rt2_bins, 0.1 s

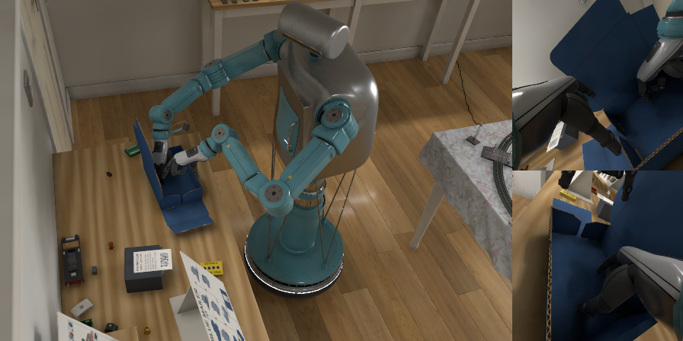R 567 -32 17, -18 11 -98, 54 84 0, 47, tips 16 3 124, 16 87 125, 6 44 72. L 541 99 135, 24 0 -97, -97 -1 -24, 72, tips 15 12 123, 15 -106 123, 6 -44 74. Base. Camera 744 1349 1453, -25 -66 -71, -96 29 7

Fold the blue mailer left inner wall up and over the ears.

0 128 128 128 128 128 128 139 128 128 128 128 128 128 128 128 128 127 128 124 130 140 132 63 128 128 128 128 128 128 128 128 128 128 128 128
